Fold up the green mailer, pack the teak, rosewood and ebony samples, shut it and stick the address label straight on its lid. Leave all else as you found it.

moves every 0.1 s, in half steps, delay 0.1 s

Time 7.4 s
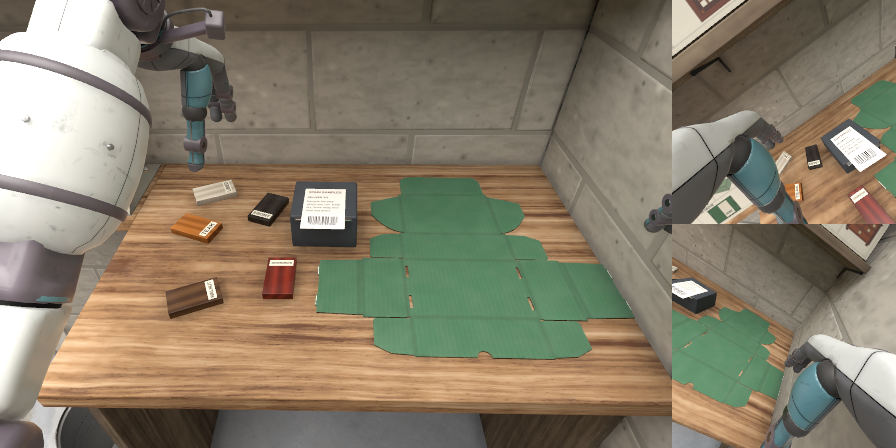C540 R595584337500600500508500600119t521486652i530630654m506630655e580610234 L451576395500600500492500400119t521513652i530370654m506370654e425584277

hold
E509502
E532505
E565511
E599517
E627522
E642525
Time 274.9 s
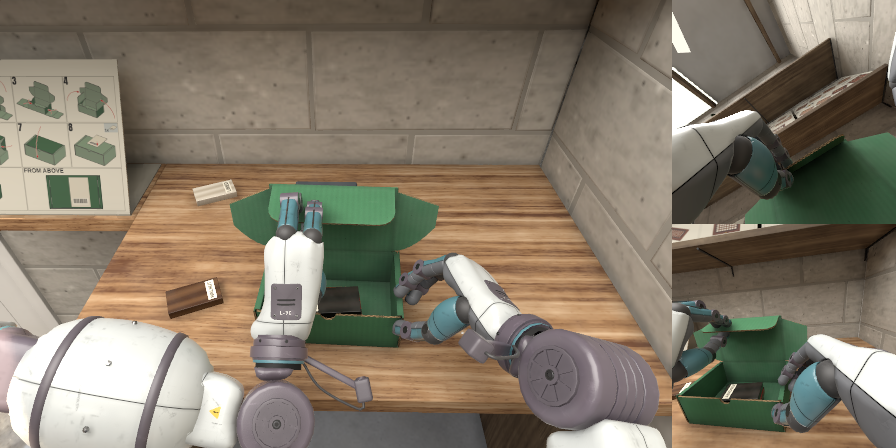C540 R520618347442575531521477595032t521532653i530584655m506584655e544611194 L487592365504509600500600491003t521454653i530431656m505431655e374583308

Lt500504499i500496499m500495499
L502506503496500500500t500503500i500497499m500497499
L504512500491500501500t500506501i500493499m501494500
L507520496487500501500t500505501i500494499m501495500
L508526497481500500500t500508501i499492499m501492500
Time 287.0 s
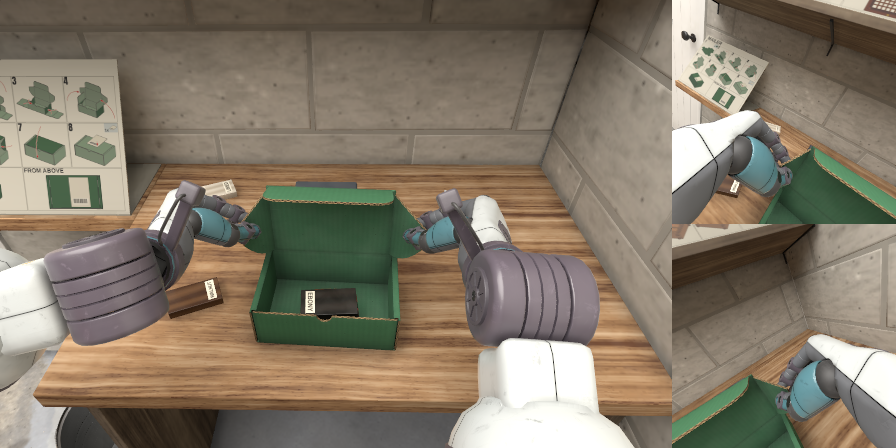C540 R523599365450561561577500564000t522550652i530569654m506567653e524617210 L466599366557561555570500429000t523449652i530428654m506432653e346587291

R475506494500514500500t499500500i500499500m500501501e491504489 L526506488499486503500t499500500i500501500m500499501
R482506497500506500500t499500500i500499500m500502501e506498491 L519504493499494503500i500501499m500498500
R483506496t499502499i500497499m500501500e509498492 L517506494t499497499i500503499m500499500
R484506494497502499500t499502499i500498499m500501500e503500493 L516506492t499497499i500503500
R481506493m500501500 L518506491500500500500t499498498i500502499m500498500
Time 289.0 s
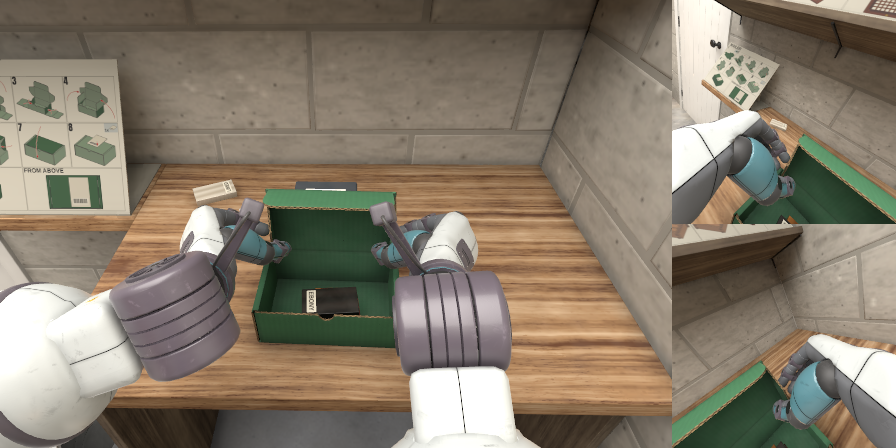C540 R516600361455562565582500557022t521537653i530580655m506579654e521618205 L473600362552562559575500434023t521463653i529419654m506422654e361601281

Le539548430
Ri500497499 Li500504500e544546427
Le547544425
Li501503500e551540424
Le555538422
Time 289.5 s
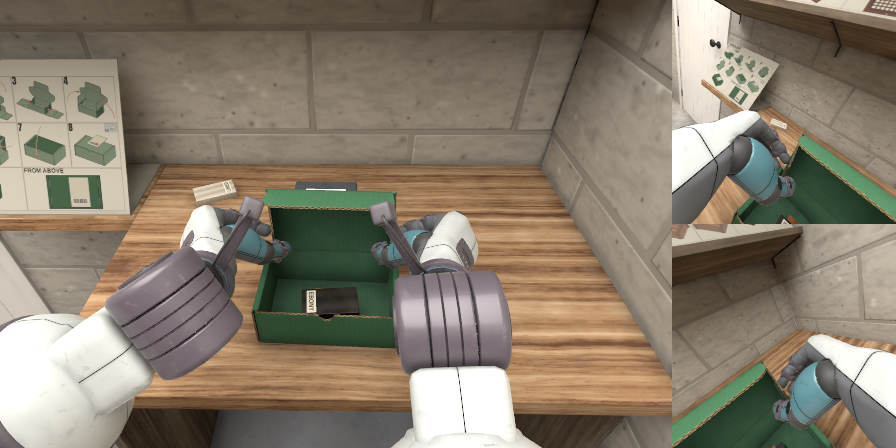C540 R516600361455562565582500557021t521537653i530579655m506579654e521618206 L473600362552562559575500434022t521463653i530420655m506422654e372613263

Le559534422
Li500502499e563530424
Le557522433
hold
Ri500499499 Li500501500
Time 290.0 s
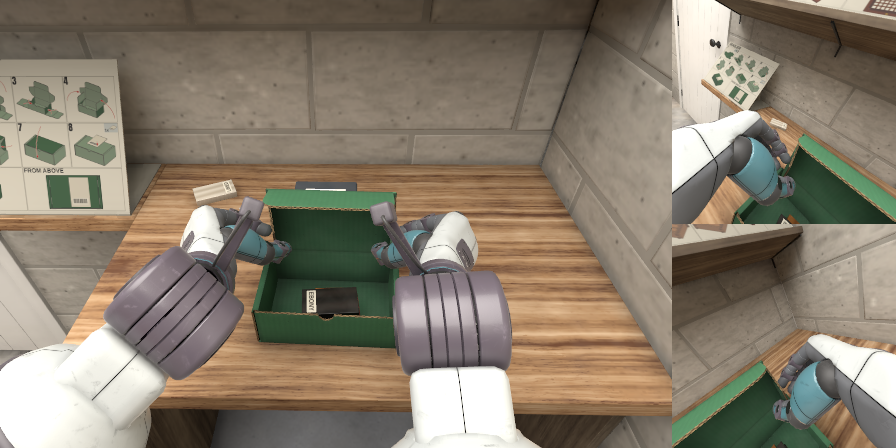C540 R516600361455561565582500557021t521537653i530578655m506579654e521618206 L473600362552562559575500434022t521463653i530421654m506422654e385619247

hold
hold
hold
Ri500498500
R504500502498496501500i500501500 L496500505497504499500t500499500
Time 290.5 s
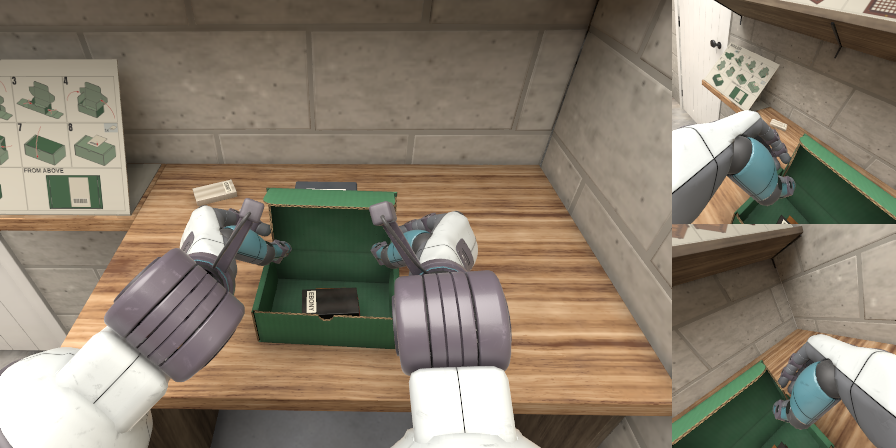C540 R516600361455562565582500557022t521537653i530579654m506579654e521618206 L473600362551562560576500435022t521463653i530421655m506422654e385619247

R520496513491484501500t501504499i500499500m500499500 L479498516493516500500i500502500e448488533
R540494522487472501500t501506499i500498500 L461494527486528500500i500501500m500499500e414478555
R552492529482464502500 L450492534481536500500t500497499i500502499m500501500e403468560
R549492525482462502500i500498499 L453492530482538502500t500502500i500498500m500498500e406466553
R540488517492462498500t500499500i500500499 L464490521492540503500e406462543
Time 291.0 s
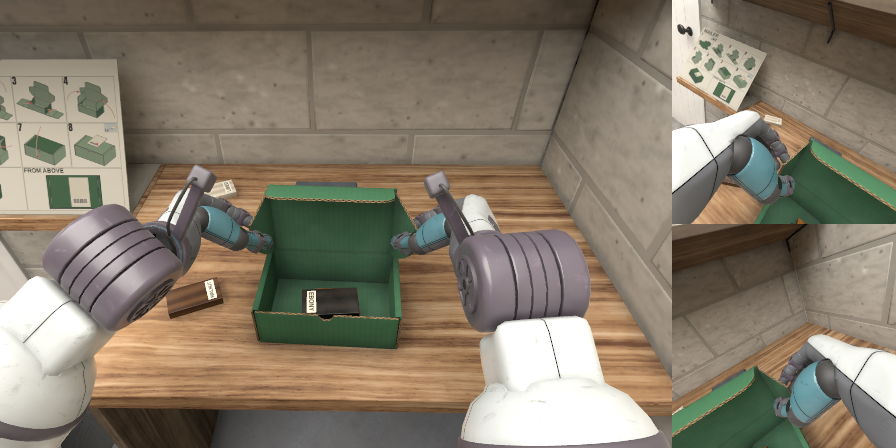C540 R524599366442567545566508574015t522543652i530577654m506578654e546609215 L465599367563567539559492419019t521461653i530422654m506421654e367613258

R527496509501462494500t499495501i500502500m500502500 L474496512502540506500t500504501i500496501m500497501e407462533
R519496504506460491500t499491501i500505501m500504500 L481496507507540507500t500503500i500497500m500498500e411460531
R518496505506460491500t499494501i500503501m500503500 L481496507507540507500m500498500e412454533
R519498507507460493500t500494500i500505500m500504500 L482498509506540506500t500503500i500497500m500497500e414448533
R517498508507462493500t500498500i500502500m500502500 L483498511506540506500t500502500i500499500m500498500e417444534
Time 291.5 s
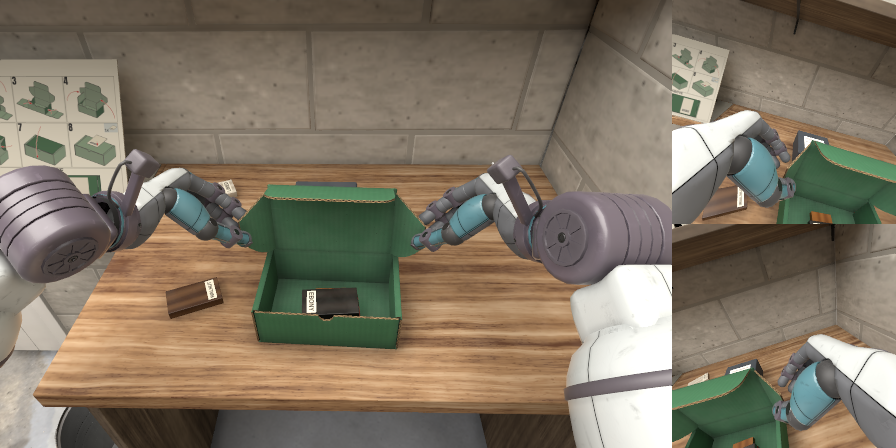C540 R529598367434571525537501593027t521535653i530582654m506582654e564597219 L460599369568571519528499404028t521466653i530417654m506417654e345603266

R514500508507462493500t500495500i500504500m500504500 L485498510507540507500t500504500i500496500m500496500e422440538
R513498509507462493500t500498500i500501500m500502500 L487498509509540506500t500502500i500499500m500499500
R509498511510462489500t500495500i500504500m500504500 L491498513511538510500t500504500i500496500m500496500
R507498515510464486500t500498500i500502500m500502500 L495498515510538512500t500502500i500498500m500499500
R502500515511464484500t500496500i500504500m500504500 L498496515511536514500t500504500i500496500m500496500
